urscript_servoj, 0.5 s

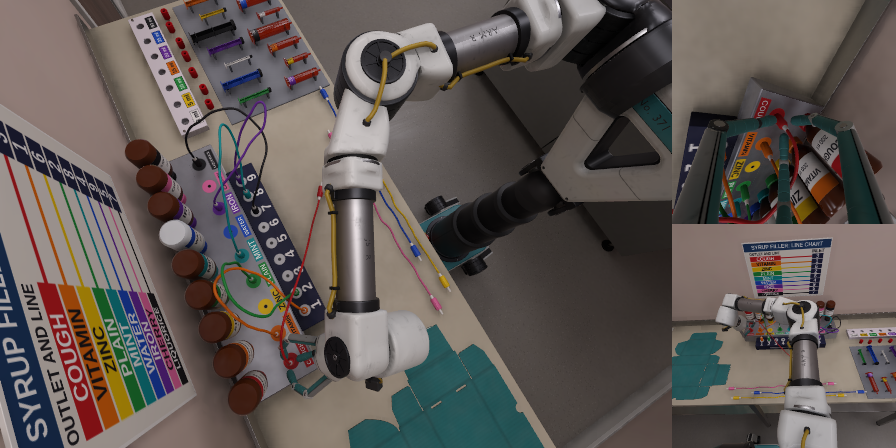R joints 93 11 -101 75 -120 71 -101, 711 56 90, 56 -6 -82, 82 -9 57, 25, tips 0 -20 199, 16 10 199, -16 9 199. Torso joints 392. Base. Camera 624 -16 784, -18 -20 -96, -88 48 7
servoj([1.6186, 0.1874, -1.7585, 1.3025, -2.0969, 1.2323, -1.7667])
rq_move(219)
set_thumb([0.000, -0.020, 0.199])
set_index([0.016, 0.010, 0.199])
set_middle([-0.016, 0.009, 0.199])
set_torso([0.392])
set_base([0.000, 0.000, 0.0000])

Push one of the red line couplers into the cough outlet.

servoj([1.6403, 0.1989, -1.7548, 1.3566, -2.0902, 1.2623, -1.7372])
rq_move(212)
set_thumb([0.000, -0.020, 0.200])
set_index([0.018, 0.010, 0.199])
set_middle([-0.020, 0.011, 0.199])
set_base([0.000, 0.000, -0.0002])
